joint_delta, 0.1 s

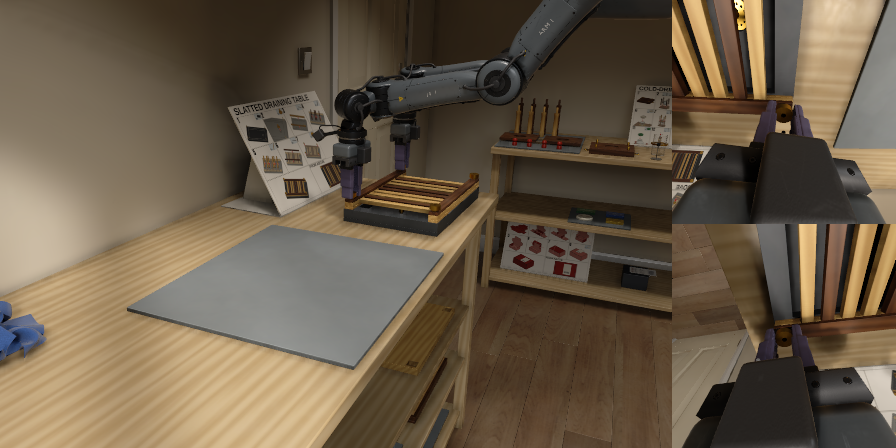R joints 29 6 -17 60 -74 -76 -89, 510 -147 75, 0 0 -100, 8 100 0, 24. L joints 29 -11 -5 54 50 -81 123, 559 180 75, 0 0 -100, 28 96 0, 24. Torso joints 669. Base. Camera 138 1503 469, 31 -89 -32, -94 -33 0

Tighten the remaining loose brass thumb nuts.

R500500501500501499501477 L500500500500499500499477 B500500500
